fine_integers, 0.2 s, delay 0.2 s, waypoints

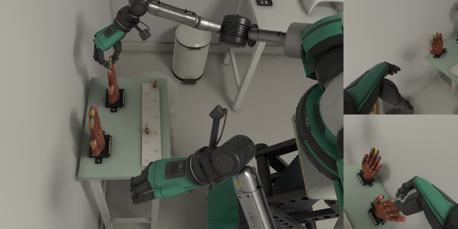R 686 -256 247, 4 -4 -100, 87 50 1, 8, tips 15 35 124, 24 57 125, 6 58 125, -10 42 56, -22 42 51. L 477 218 375, 0 0 -100, -100 0 0, 96, tips 15 12 123, 21 -106 124, 4 -106 125, -13 -107 122, -28 -104 102. Base. Camera 494 484 1023, -3 -58 -82, -100 -5 7
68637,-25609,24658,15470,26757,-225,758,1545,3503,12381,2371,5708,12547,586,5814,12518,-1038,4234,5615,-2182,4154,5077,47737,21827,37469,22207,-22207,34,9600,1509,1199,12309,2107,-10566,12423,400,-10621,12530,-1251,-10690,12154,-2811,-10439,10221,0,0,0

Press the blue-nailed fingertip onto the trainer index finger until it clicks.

68637,-25609,22458,14287,27303,490,0,1746,5859,11481,2117,4461,12049,582,4664,11968,-1059,4254,5590,-2142,4153,5070,47763,21769,37440,22210,-22213,-1,9600,1509,1199,12309,2107,-10566,12423,400,-10621,12530,-1251,-10690,12154,-2812,-10439,10221,22,19,-2
